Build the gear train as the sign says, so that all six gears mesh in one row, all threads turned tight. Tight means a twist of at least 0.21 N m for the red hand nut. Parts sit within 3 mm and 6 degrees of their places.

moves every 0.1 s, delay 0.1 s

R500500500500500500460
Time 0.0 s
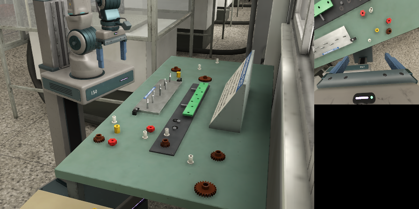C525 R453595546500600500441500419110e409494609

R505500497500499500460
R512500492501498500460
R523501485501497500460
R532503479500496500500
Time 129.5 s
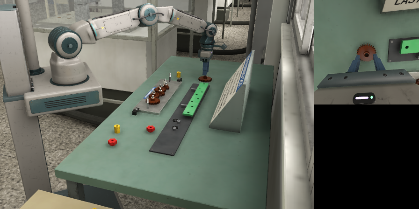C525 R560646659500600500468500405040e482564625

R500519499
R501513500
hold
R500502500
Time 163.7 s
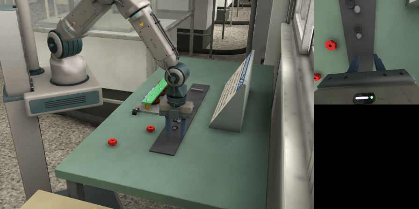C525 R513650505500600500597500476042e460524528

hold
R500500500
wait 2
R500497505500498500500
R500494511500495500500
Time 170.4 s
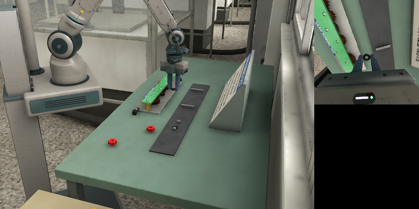C525 R514635579500600500585500448023e460507573

R499500534500520500500
R499500533500520500500
R499500533500520500500
R499500534500520500500
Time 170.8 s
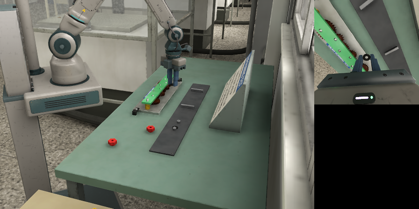C525 R513635593500600500568500426023e460507583

R499500534500519500500
R499500534500519500500
R499500533500520500500
R499500533500520500500
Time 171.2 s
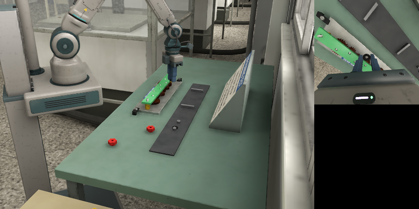C525 R513635607500600500545500411023e459508593

R499500534500520500500
R500499534500519500500
R499500534500519500500
R499500533500519500500
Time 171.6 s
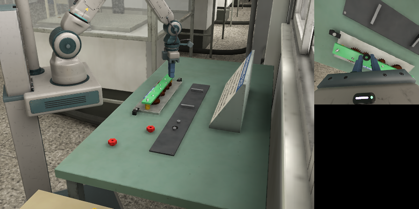C525 R512635621500600500518500402023e458510603

R499500533500520500500
R500500533500520499500
R499501532500519499500
R499502530500517500500
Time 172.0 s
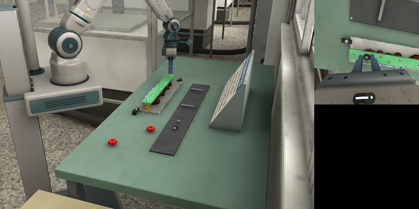C525 R512635634500600500491500400023e456513612

R500503524501514500500
R500507517501511500500
R500508508500507500500
R500508503
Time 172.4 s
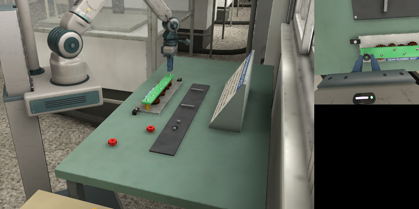C525 R512636644500600500470500404023e455516619

R500505500
hold
R500500500
R500500500
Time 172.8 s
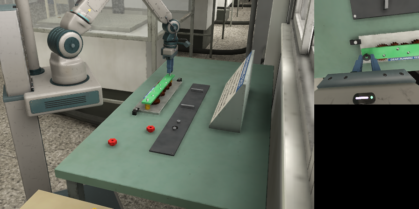C525 R512639645500600500468500405023e456517621

hold
hold
R500501500
R501502501
R501504501
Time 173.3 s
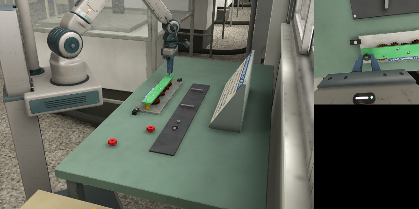C525 R512639645500600500468500405023e456517621

R501505500
R500505500
R500505500
R500505500
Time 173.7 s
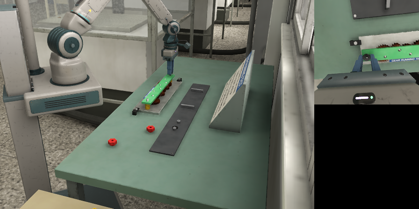C525 R512641645500600500468500405023e457518621

R500506500
R500506500
R500505500
R500504500
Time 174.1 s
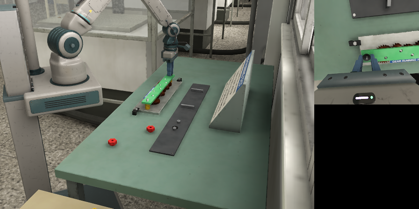C525 R512643645500600500468500405023e457520622

hold
hold
R500501500500500500510
R500500500500500500508
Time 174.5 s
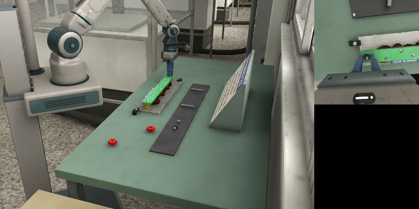C525 R512643645500600500468500405027e458520622

hold
R500498500
R500491500
R500483497500502500511
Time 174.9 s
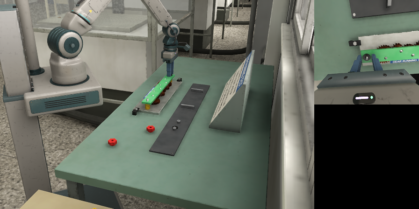C525 R512643645500600500468500405031e458520622

R500481482500507500500
R500485465500512500500
R501492450500516500500
R501497443500518500500
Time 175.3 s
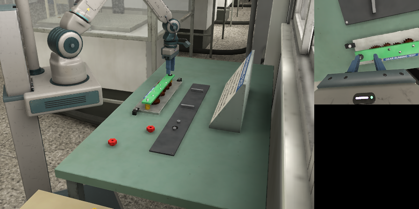C525 R512636636500600500457501409042e455515617

R501500440500520501500
R501499439500520501500
R501500439500519500500
R500500439499519500500
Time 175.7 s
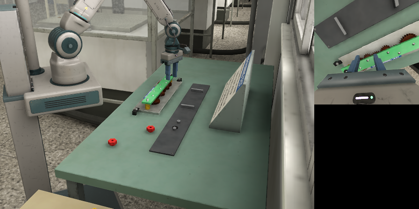C525 R513636612500600501434500425042e456511608

R500500440499519500500
R501500440500519500500
R501500440500519500500
R501500439500519500500
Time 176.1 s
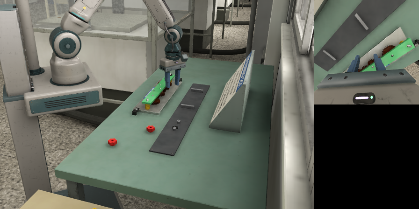C525 R513636587500600501417500445042e458509598

R500500440499519500500
R500500440499519500500
R501500440500519500500
R501500439500519500500
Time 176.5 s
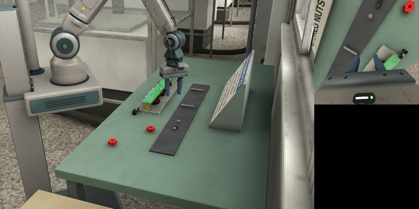C525 R513636563500600500405500469042e462509588

R501502439500519500500
R500506441500519500500
R501514446500518500500
R501522453499517500500
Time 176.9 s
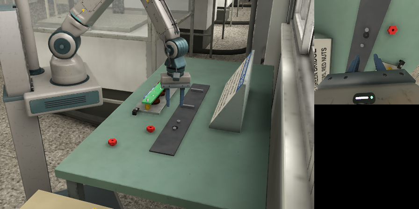C525 R513638539500600501400500495042e467513576

R500527467499514500500
R500526481500511500500
R500520493500507500500
R500513498
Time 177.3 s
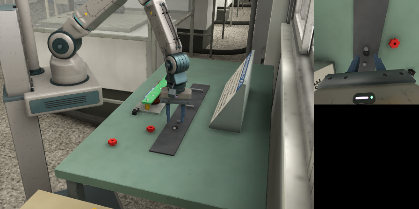C525 R513648526500600501401500514042e474521568

R500506500
R500502500
hold
hold
hold
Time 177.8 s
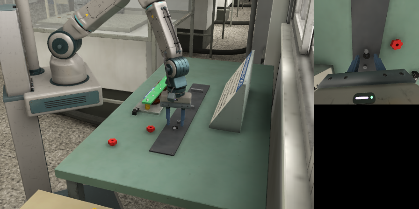C525 R514650526500600500401500515042e476524567

hold
R500502500
R500503501
R500504501
R500503500
R500504500
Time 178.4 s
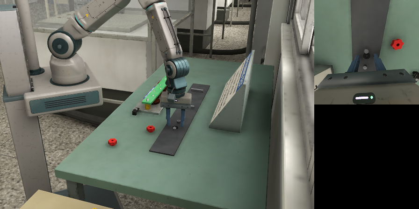C525 R514651526500600500401500515042e477524567

R500504500
R500504500
R500504500
R500504500
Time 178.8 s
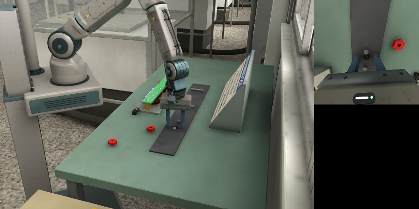C525 R514653526500600500401500515042e477525566

R500504500
R500503500
R500500500
hold
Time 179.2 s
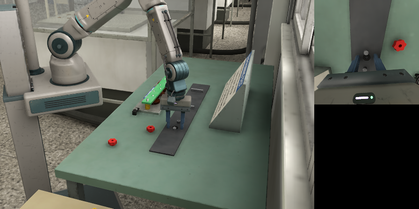C525 R514654526500600500401500515042e478526566

hold
hold
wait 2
R500500500500500500460
R500500500500500500460
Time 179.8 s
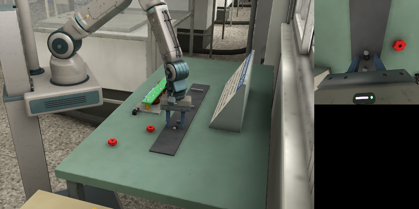C525 R514654526500600500401500515042e478526566

R500500500500500500462
hold
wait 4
R500491500
R500482500500499500500
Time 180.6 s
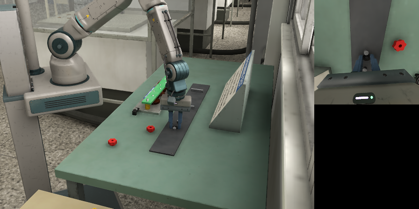C525 R514654526500600500401500515021e478526566

R499477502500494500500
R496478504500488500500
R494479508500483500500
R492480512500481500500
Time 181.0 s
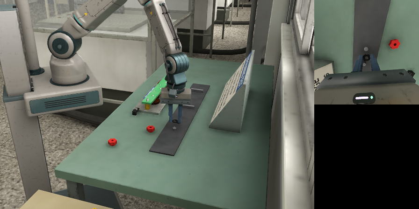C525 R513646527500600500400500507021e474520568

R489482516500481500500
R487485518500481500500
R486488519500481500500
R486490520500481500500
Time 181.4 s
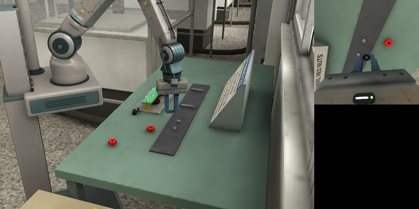C525 R509639533501600500402500481021e466512570

R485492521500481501500
R485495522500481501500
R485497523501481500500
R485499522501481500500
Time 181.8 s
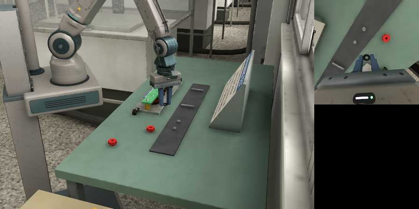C525 R503635541500600500411500455021e460507572

R484499521500481500500
R485500522500480500500
R485500523500481500500
R484500522500481500500
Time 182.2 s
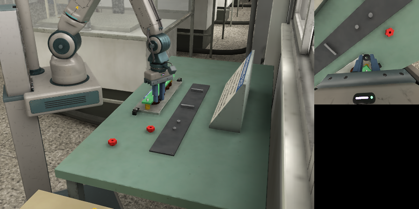C525 R497635550500600500426500432021e454503574

R484500522500481501500
R484500522500481501500
R486501521501482500500
R487501519501483500500
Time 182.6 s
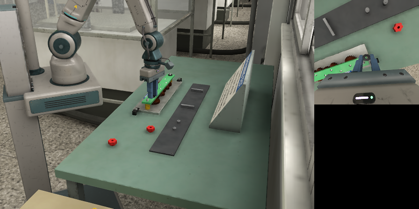C525 R490635559500600500447500415021e450500576

R489504515500486500500
R492506511500489500500
R496508506500494500500
R499508502
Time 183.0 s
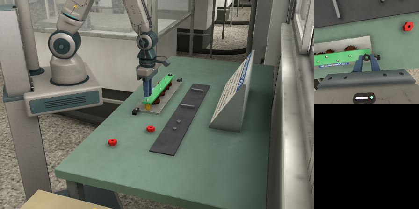C525 R486637566500600500465500406021e448499576

R500506500
hold
hold
hold
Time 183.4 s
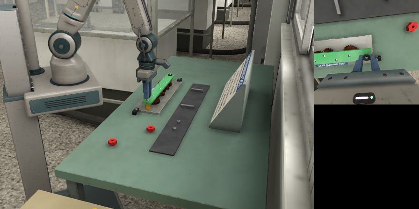C525 R486639566500600500467500405021e451500576

hold
R500501500
R500503499
R500504499
R500505499
R500505500
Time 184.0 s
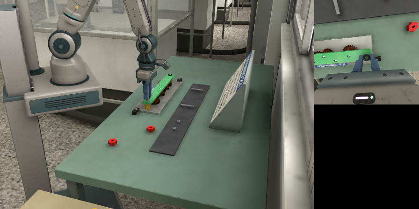C525 R486640566500600500467500406021e451501576

R500505500
R500504500
R500505500
R500505500
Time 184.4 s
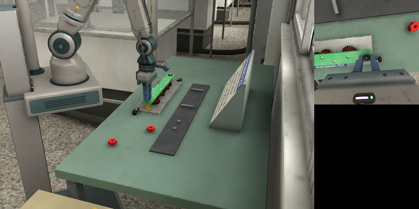C525 R486642566500600500467500406021e453502575

R500505500
R500504500
hold
hold
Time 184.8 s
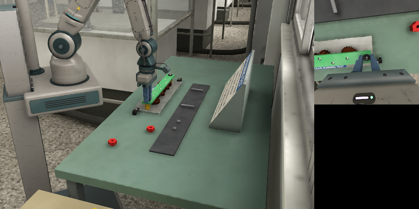C525 R486643566500600500467500405021e455503575

R500500500500500500510
hold
R500499500
R500497499
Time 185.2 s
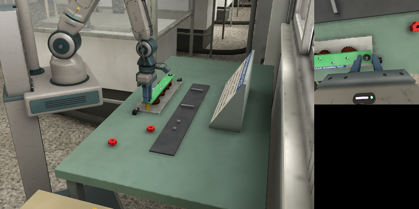C525 R486643566500600500467500405031e455503575

R500491499500499500500
R499485498500498500515
R496483492500493500500
R492485483500487500500
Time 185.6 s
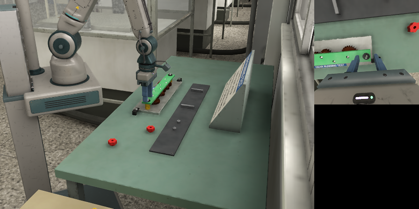C525 R486640566500600500469500405046e452501575

R489490473500483500500
R487496467500481500500
R486500464500480500500
R486500464500480501500
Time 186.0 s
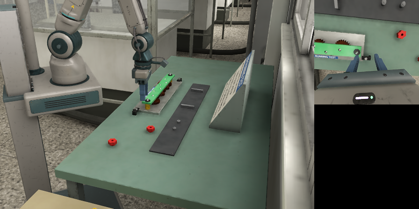C525 R482636556501600500489500401046e446498569

R486500464500480500500
R486500465500480500500
R486500465500480500500
R486500464500480500500
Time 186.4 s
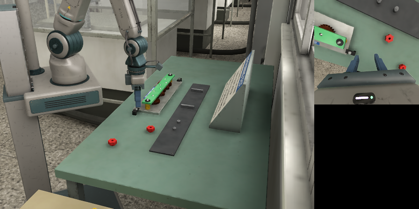C525 R476636541500600500518500402046e442498558

R486500464500479500500
R486500465500479500500
R486500465500480500500
R485500465500480500500
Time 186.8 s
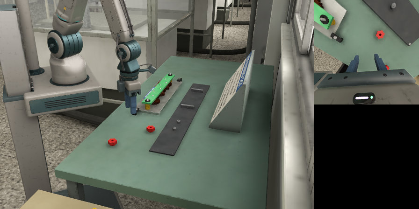C525 R470636527500600500545500411046e438499548

R484500465500480500500
R484500465500480500500
R483503466500480500500
R484507468499480499500
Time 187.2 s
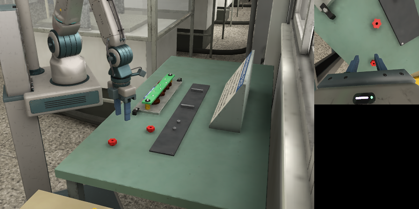C525 R464636513500600501568501427046e432500539

R484513471500481500500
R486517476500482500500
R490519483500485500500
R495518491499488499500
